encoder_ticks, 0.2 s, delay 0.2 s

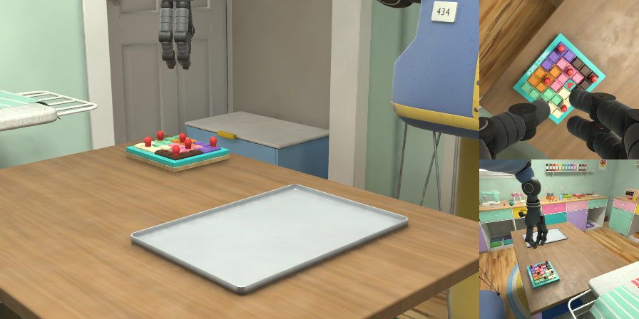R joints 140 56 -128 125 -80 24 111, 599 -368 215, 0 0 -100, 76 66 0, 18, tips 0 -21 177, 15 20 178, -15 20 178. Torso joints 551. Camera 1444 832 408, -62 -74 -27, -77 64 -1
3640,2682,591,3467,1137,2319,3311,18,0,-21,177,15,20,178,-15,20,178,551

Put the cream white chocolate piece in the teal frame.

done
